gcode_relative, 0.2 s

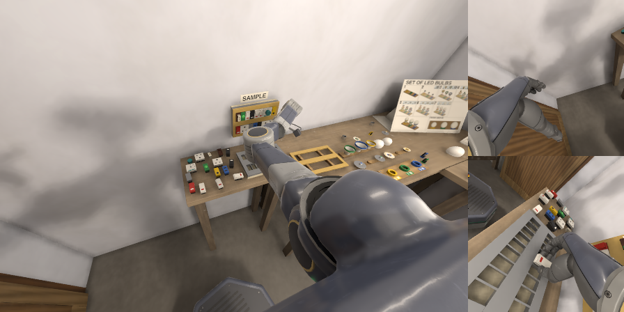R 501 -490 52, 13 -4 -99, 21 98 -1, 17, tips 15 30 125, 24 63 125, 6 62 125, -10 43 55, -22 42 51. L 390 321 314, 0 0 -100, -100 0 0, 96, tips 15 12 123, 21 -106 124, 4 -106 125, -13 -107 122, -28 -104 102. Base. Head -35 45. Camera 101 -47 586, 58 -40 -70, -57 -82 0

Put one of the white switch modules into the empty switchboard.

T1 G91 G1 X0.4 Y0.0 Z-3.3 A0.0 B0.0 C0.0 S2.0
T1 M100 (thumb) -0.1 -4.1 1.5
T1 M100 (index) -0.2 2.0 1.0
T1 M100 (middle) 0.2 2.5 1.5
